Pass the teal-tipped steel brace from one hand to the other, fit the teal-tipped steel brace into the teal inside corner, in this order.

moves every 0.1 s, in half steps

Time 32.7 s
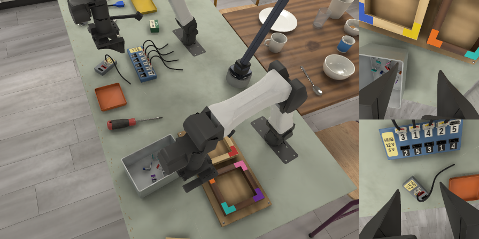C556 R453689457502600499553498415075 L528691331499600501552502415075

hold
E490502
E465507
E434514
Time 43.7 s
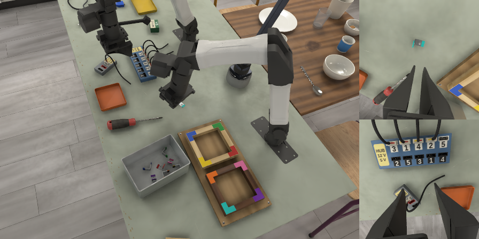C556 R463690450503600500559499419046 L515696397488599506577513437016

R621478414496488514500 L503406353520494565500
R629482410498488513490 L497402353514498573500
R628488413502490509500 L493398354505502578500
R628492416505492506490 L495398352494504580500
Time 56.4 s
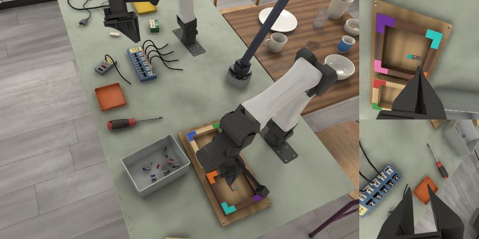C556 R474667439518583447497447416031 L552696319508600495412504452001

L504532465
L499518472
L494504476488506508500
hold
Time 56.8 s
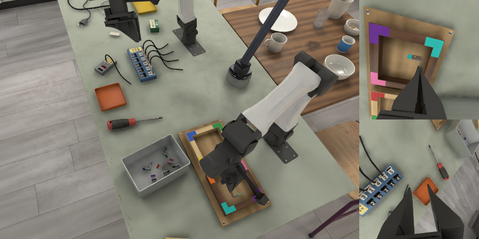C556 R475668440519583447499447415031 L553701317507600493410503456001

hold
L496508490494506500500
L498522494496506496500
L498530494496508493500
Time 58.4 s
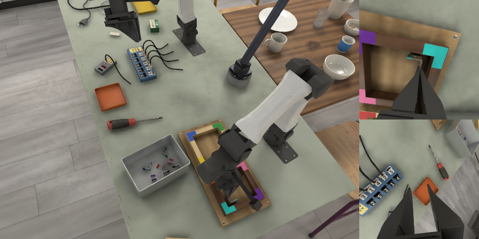C556 R475668440519583447499447415031 L553712316508599490409504459001

hold
L499512499499502499510
L501498501501500499511
L503494503
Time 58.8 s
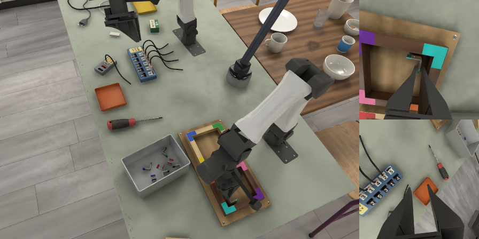C556 R475667440519583447499447415031 L552712316508599490409504459012

L503488503
L501478501500500500500
L497466500500500503500
L496456498500502506500
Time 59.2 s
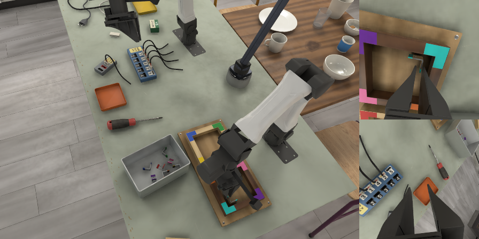C556 R475667440519583447499447415031 L553711316510599491409505458012

L495448497499504508497
L496452498496504514500
L499464499495506518500
L506476500495504521500
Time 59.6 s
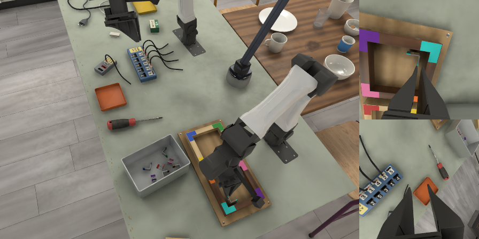C556 R475667440519583447499447415031 L552706315504599488409499460007

L515492502496504520493
L517508504497504518500
L508520501
L497534497499504511500
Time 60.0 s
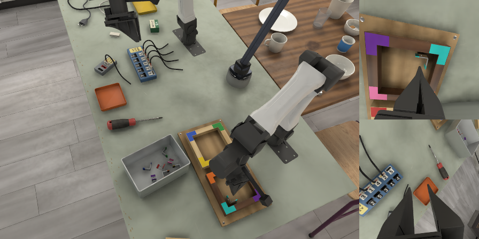C556 R475667440519583447499447415031 L557707317501599488409496460000

L488544489501504507500
L477534475499504508500
L468522461497502508500
L468516458500502506500
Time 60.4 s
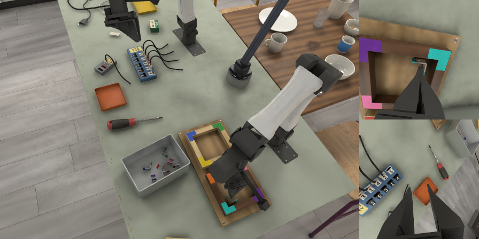C556 R475667440519583447499447415031 L556712315500599488408495460000

L471506461501502504500
L472500463503502503500
L481498469504502502500
L486502475
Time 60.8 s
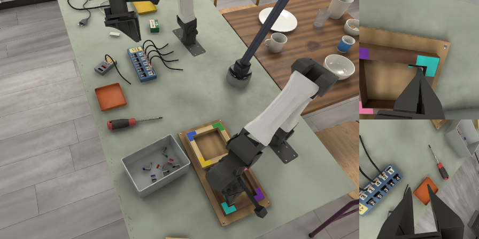C556 R475667440519583447499447415031 L553712310499599488408494460000

L489504478
L491504481506502498500
L491504484
R499488508
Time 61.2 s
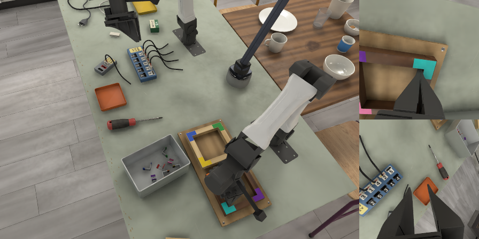C556 R474667440519583447499447415031 L553712309501600490408497460000

L490504485
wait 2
L495502491
L501498504500500500500
L518488532500498497500
L533472559500498494500
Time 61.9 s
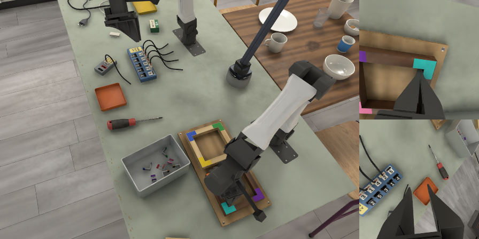C556 R474667440519583447499447415031 L553712310501600491408498461000

L534430563497498497500
L528384553496498501540
L522350534496496501540
L520342522496496498540
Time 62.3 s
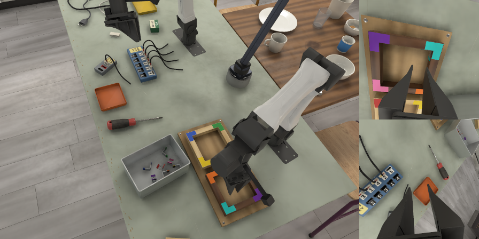C556 R474667440519583447499447415031 L555698316499599489408495461034

L517372517497496497521
L524420521
hold
hold
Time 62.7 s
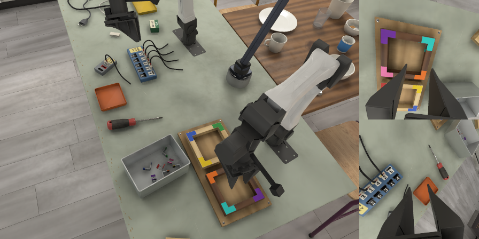C556 R474667440519583447499447415031 L556687317499599488409494460045

hold
hold
hold
hold
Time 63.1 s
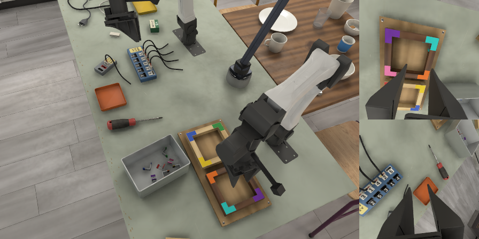C556 R474667440519583447499447415031 L557687318500599490409496460045

L505486503
hold
hold
hold
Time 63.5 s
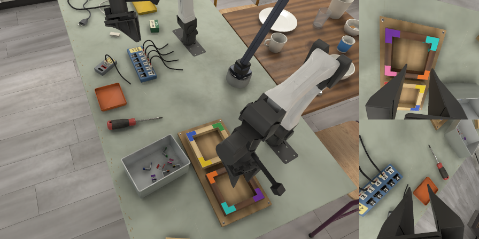C556 R474667440519583447499447415031 L557687318501599490409496460045

hold
hold
hold
hold
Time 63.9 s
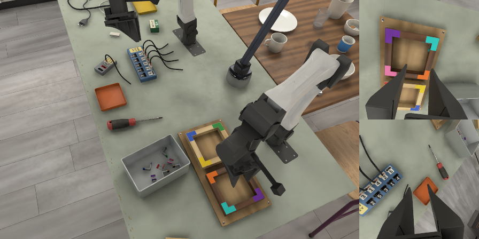C556 R474667440519583447499447415031 L557687318501599490409496460045

done
